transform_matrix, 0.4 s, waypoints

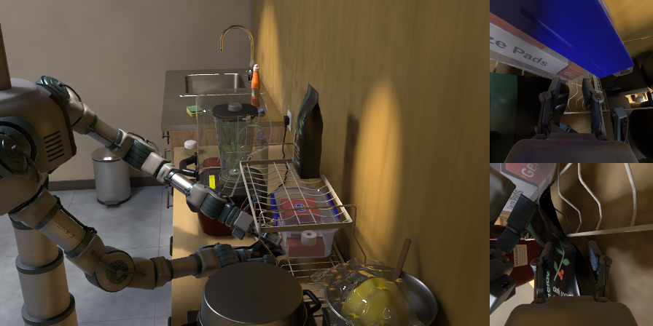R 602 69 849, 49 64 -59, 1 -68 -73, 58. L 663 79 925, 81 -43 -39, -7 -74 67, 39. Base. Camera 420 -1236 1770, 10 91 -40, 99 -11 0
right matrix: 0.870 0.008 0.493 0.602 -0.355 -0.682 0.639 0.069 0.341 -0.732 -0.590 0.849; gripper: 0.058
left matrix: 0.578 -0.071 0.813 0.663 0.516 -0.740 -0.431 0.079 0.633 0.668 -0.391 0.925; gripper: 0.039
base: 0.000 0.000 0.000

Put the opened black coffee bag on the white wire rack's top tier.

right matrix: 0.870 0.008 0.494 0.601 -0.356 -0.682 0.639 0.070 0.342 -0.731 -0.590 0.849; gripper: 0.018
left matrix: 0.577 -0.071 0.813 0.664 0.516 -0.741 -0.431 0.079 0.633 0.668 -0.391 0.925
